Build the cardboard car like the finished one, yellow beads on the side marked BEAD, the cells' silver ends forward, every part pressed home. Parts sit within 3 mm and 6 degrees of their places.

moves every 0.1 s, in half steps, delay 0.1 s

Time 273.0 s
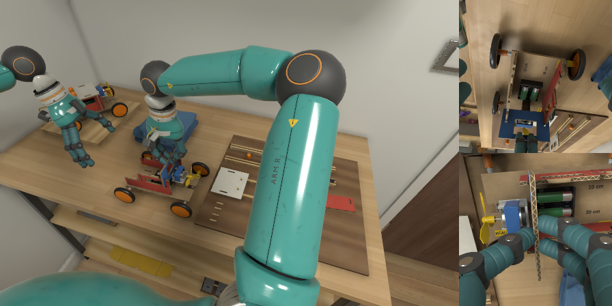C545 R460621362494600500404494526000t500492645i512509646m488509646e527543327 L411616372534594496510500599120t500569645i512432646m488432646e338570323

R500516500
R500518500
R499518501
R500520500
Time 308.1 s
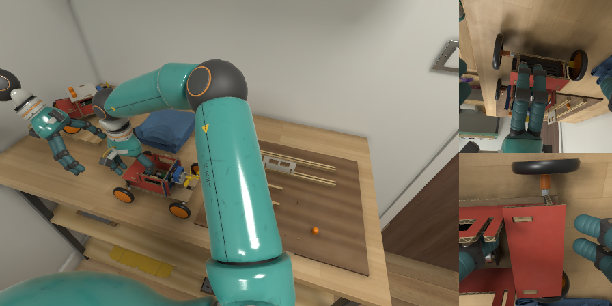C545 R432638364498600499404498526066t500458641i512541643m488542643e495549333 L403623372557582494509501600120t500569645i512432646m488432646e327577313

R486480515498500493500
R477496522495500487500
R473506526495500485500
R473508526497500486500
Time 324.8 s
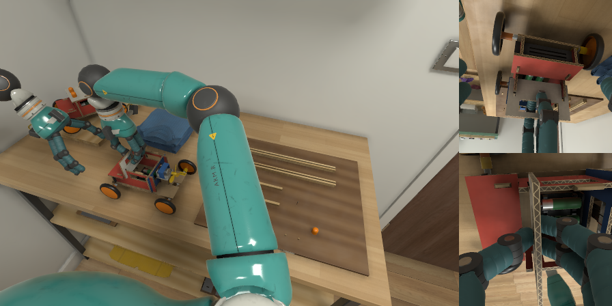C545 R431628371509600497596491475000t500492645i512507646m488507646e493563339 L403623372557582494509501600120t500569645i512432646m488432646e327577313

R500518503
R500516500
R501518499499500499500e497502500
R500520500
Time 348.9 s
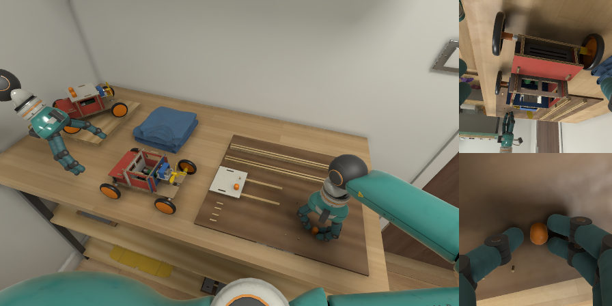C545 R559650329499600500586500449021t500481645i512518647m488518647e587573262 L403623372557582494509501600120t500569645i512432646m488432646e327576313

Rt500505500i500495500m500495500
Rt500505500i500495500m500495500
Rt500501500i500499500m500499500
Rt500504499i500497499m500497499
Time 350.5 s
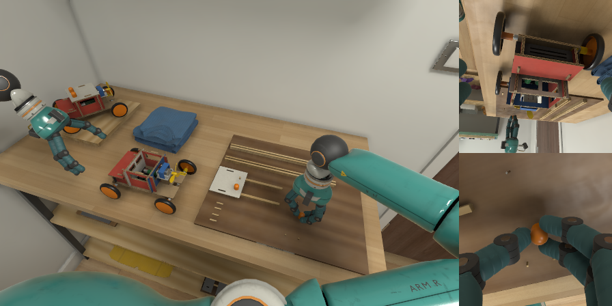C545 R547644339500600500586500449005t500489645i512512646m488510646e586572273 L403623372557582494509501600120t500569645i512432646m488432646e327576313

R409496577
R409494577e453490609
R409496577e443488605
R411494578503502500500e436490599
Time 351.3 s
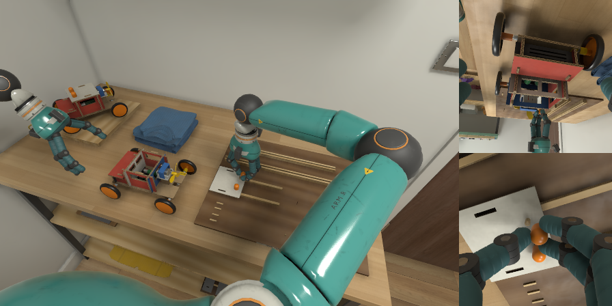C545 R509643371500600500586500448005t500489645i512511646m488510646e563569319 L403623372557582494509501600120t500569645i512432646m488432646e327577313

hold
hold
R500502500
hold
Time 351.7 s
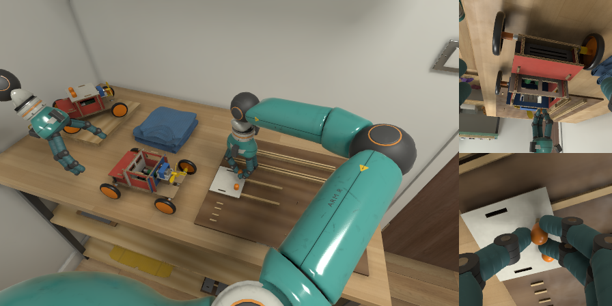C545 R509642372500600500586500448005t500489645i512511646m488510646e561568320 L403623372557582494509501600120t500569645i512432646m488432646e327576313

hold
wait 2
R503504500502500515500
R506508500505500530500
R508510500507500531500
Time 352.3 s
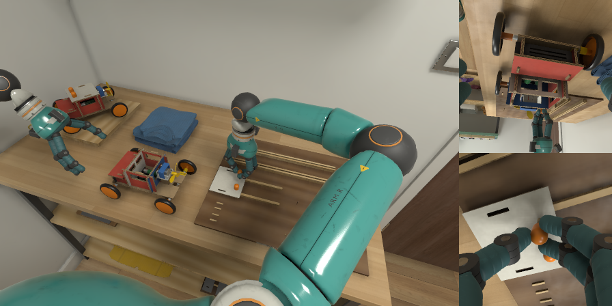C545 R508643372495600501586504448005t500489645i512511646m488510646e563569319 L403623372557582494509501600120t500569645i512432646m488432646e327576313

R507512501507500525500
R503516503502500515500
R500518500
R499512499
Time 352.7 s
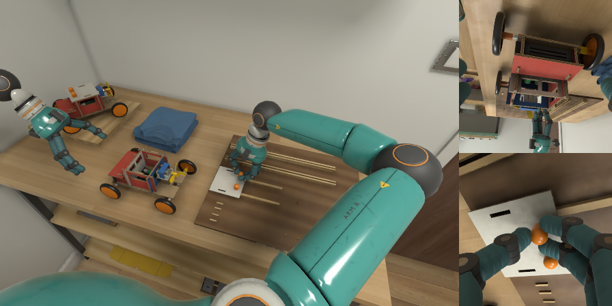C545 R509645372477597504583522449005t500489645i512511646m488510646e570572313 L403623372557582494509501600120t500569645i512432646m488432646e327576313

hold
hold
hold
hold
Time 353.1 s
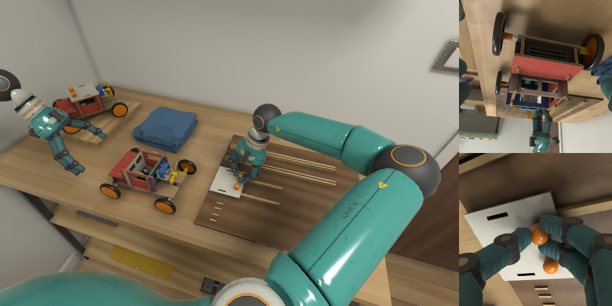C545 R509647372477597504583522449005t500489645i512511646m488510646e570573313 L403623372557582494509501600120t500569645i512432646m488432646e327576313

Rt500504498i500496499m500498499
Rt500499500i500499500m500499500
Rt500498500i500501500m500502500
Rt500498500i500503500m500503500
Rt500497500i500504500m500504500
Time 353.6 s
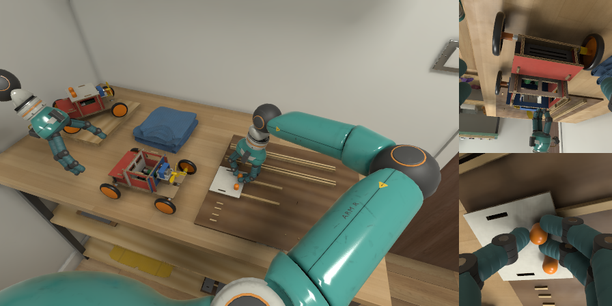C545 R509647372477597504583522449008t500486645i512512646m488511646e570573313 L403623372557582494509501600120t500569645i512432646m488432646e327576313

Rt500493500i500508500m500508500
Ri500509500m500508500
Rt500495500i500509500
Ri500508501m500503501
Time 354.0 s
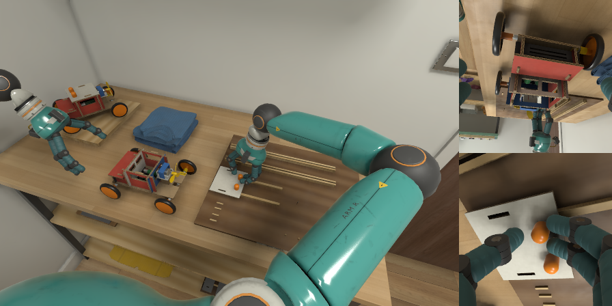C545 R509647372477597504583522449021t500480645i512519646m488518646e570573313 L403623372557582494509501600120t500569645i512432646m488432646e327576313

Ri500507501
R501494501
R503480500i500505502
R507478495503500500500t500495500i500506501m500505500
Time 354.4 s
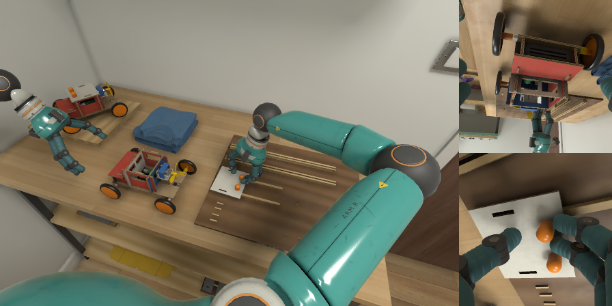C545 R509646372477597504583522449027t500479645i512525646m488521647e570573313 L403623372557582494509501600120t500569645i512432646m488432646e327576313

R515488487508500500500i500501500
R522498482511500500500i500499500
R525504482513500498500
R519504485510500498500
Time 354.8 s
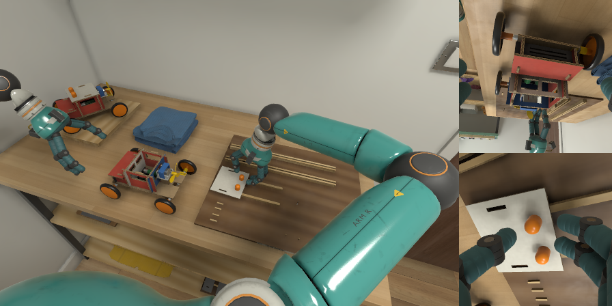C545 R513643369477597510583525450035t500474645i512527647m488525647e573572308 L403623372557582494509501600120t500569645i512432646m488432646e327576313

hold
hold
hold
R503510497
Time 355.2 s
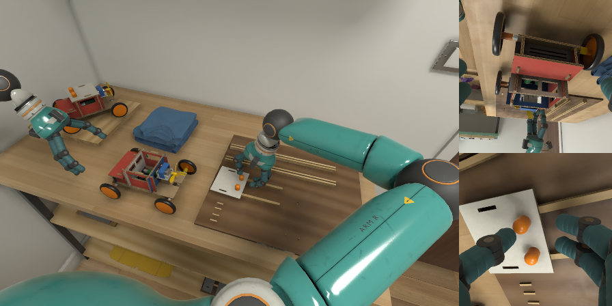C545 R515644368478597513583526451035t500474645i512526647m488525647e575572305 L403623372557582494509501600120t500569645i512432646m488432646e327576313

R507522495
R507526495
R504528498
R504536498
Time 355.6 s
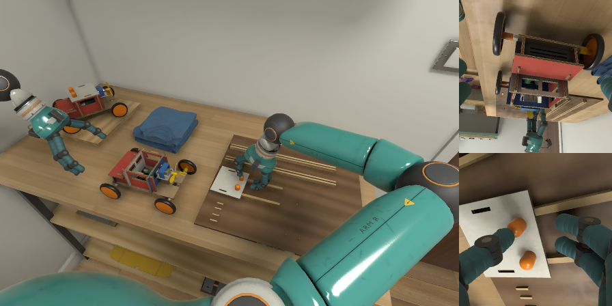C545 R515646368477596514583527451037t500472645i512526647m488525647e576572304 L403623372557582494509501600120t500569645i512432646m488432646e327576313

R504540498t500502501
R508538497
R506522500t500504501
R500496503t500501500
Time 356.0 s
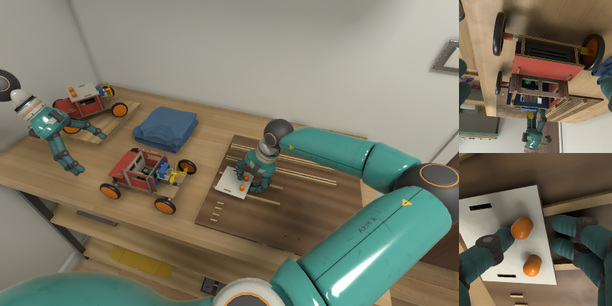C545 R516650367477596514583526451032t500473646i512522645m488522645e576574304 L403623372557582494509501600120t500569645i512432646m488432646e327576313

R500476503i500504502m500505502
R500452503i500503501m500503501
R501444499i500501500m500501500e501476487
R500464497e501482490
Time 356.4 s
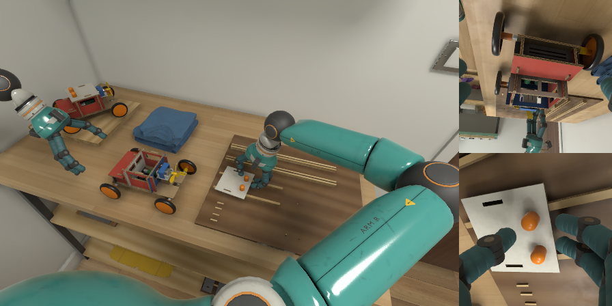C545 R516643368478597513583526451035t500474646i512526647m488526647e576572304 L403623372557582494509501600120t500569645i512432646m488432646e327576313

R500488500
hold
hold
R497500500496522499500t500496500i500504500m500503500
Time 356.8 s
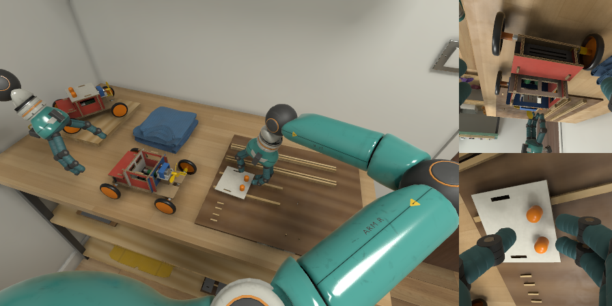C545 R516640367478597513583526451035t500474646i512526647m488526647e576570303 L403623372557582494509501600120t500569645i512432646m488432646e327577313

R496500499491544497500t500487500i500512500m500512500
R493500499490552496500t500485500i500514500m500514500
R493500499490554496500
R494500500490554496500m500506500
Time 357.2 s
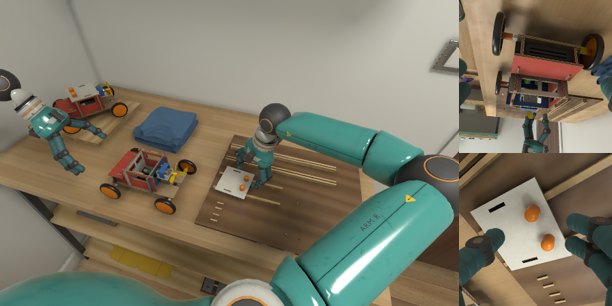C545 R515640367484598513565520426059t500461646i512537647m488537647e575570305 L403623372557582494509501600120t500569645i512432646m488432646e327576313

R496502499490552496500
R496502499490552496500e484488518
R497500500489552498500
R494498500489552498500
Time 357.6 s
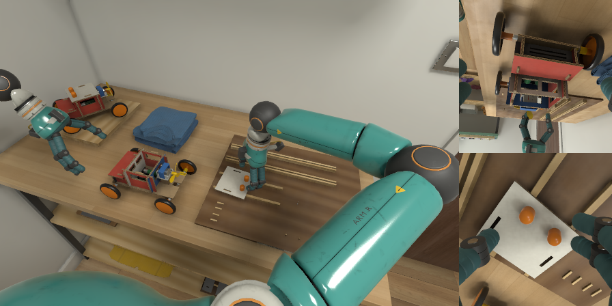C545 R514640367492599510531512406065t500458646i512540647m488541647e572568309 L403623372557582494509501600120t500569645i512432646m488432646e327577313

R494502500490554496500
R494502500490554496500
R494500500490552496500
R494500500490552496500
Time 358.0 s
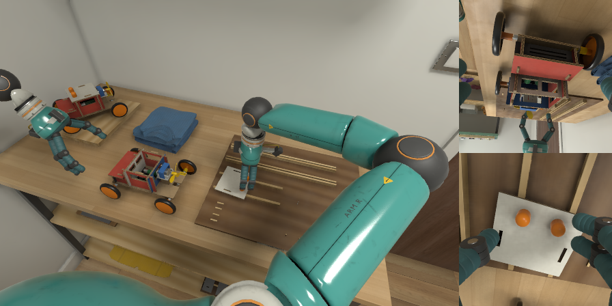C545 R513640367497600504492504400065t500458646i512540647m488541647e568567313 L403623372557582494509501600120t500569645i512432646m488432646e327577313

R497500500490548496500
R497502500493530499500
hold
R500500500500502500500
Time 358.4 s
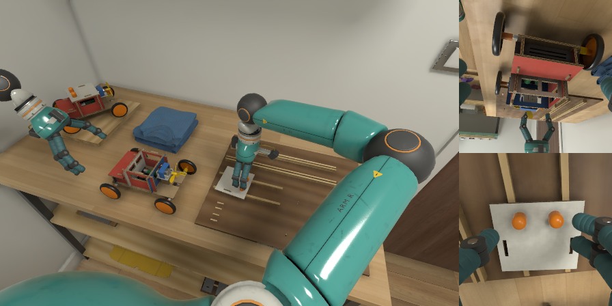C545 R513641367500600499465499406065t500458646i512540647m488541647e565567316 L403623372557582494509501600120t500569645i512432646m488432646e327577313

hold
R500500500
R500504500
R500520497t500504500i500497500m500497500e499500501
R500536497503500500500t500502500i500498500m500498500
